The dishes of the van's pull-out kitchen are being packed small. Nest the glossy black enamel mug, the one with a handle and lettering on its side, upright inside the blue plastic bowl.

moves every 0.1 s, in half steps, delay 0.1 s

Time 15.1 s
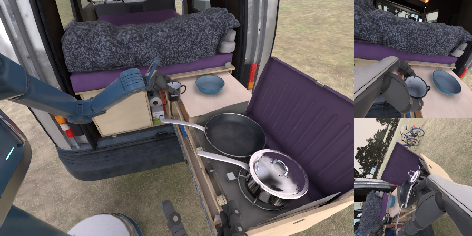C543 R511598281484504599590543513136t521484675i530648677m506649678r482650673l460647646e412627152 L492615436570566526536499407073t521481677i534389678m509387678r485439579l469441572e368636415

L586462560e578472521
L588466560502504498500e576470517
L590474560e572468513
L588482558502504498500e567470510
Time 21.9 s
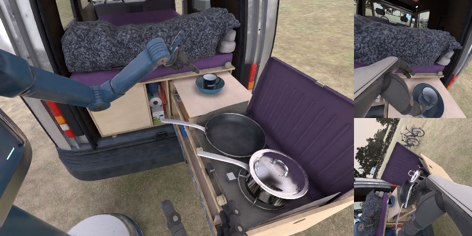C543 R511598281484504599590542513136t521485675i530648677m506649678r482650673l460647646e412627152 L517600461572566522530499405101t521495677i534373678m509373678r486443593l469444585e389624425

hold
hold
hold
hold
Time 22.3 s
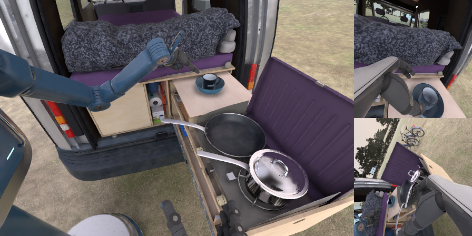C543 R511598281484504599590542513136t521484675i530648677m506649678r482650673l460647646e412627152 L517600461572566522530499405101t521495677i534373678m509373678r486443593l469444585e389624425

done
